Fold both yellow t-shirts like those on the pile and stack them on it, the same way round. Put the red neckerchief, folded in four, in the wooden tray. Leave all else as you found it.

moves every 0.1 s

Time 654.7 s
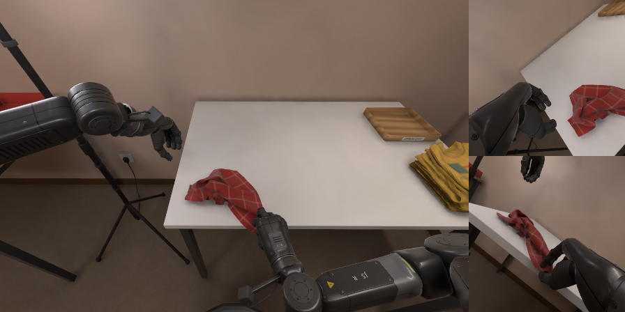C546 R521639312486583554484444581014t515534625i521554626m504571626r487554621l472558609e609599276 L461596347517598495474500403029t515475624i521431625m504431626r488430622l472428609e383551278 E500542

R500496501t500506500i500493499r500495500l500495500
R500497501t500506499i500494498r500495500l500495500
Rt500507500l501495500
Rt500508499l501496500
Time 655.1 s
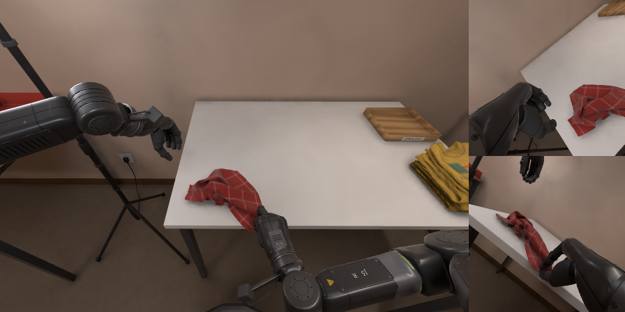C546 R521639312486583554484444581009t515537625i522551626m504571626r487548622l472551609e609598276 L461596347517598495474500403029t515475624i521431625m504431626r488430622l472428609e383551278 E500542

Rt501511496i499494498m500497499r500506500l500504500
Rt503526488i497485494m500492498l500505500
Rt506539478i496477489m500488496
Rt508540476i498474487m500490496
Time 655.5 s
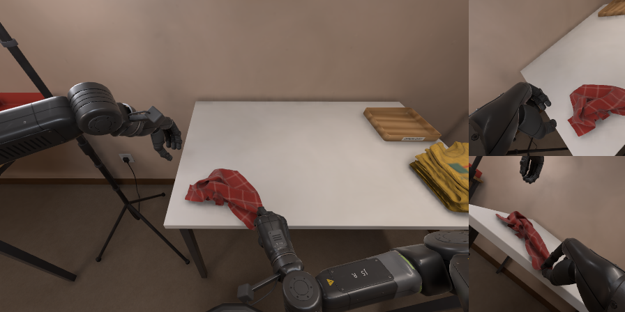C546 R521638312486583554484444581000t511544623i518552626m504563624r487553622l473555609e609598276 L461596347517598495474500403029t515475624i521431625m504431626r488430622l472428609e383551278 E500542

Rt510537478m500494498r500499500
Rt510531481l500499500
Rt511529482
hold
